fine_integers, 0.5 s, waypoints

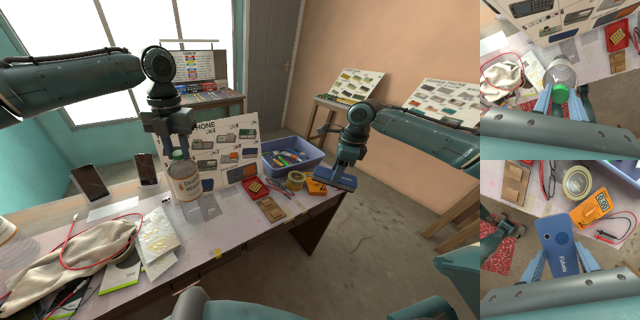R 434 -432 177, 1 0 -100, 74 -67 0, 57. L 501 51 289, -1 0 -100, -34 -94 0, 30. Base. Head -14 36. Camera 114 -21 531, 78 -20 -59, -24 -97 0
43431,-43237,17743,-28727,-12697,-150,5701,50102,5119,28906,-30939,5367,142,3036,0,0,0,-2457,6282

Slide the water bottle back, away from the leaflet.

43420,-43239,17811,-28728,-12698,-155,4503,46874,-152,28870,-30934,5369,150,2002,5,7,2,-2463,6282
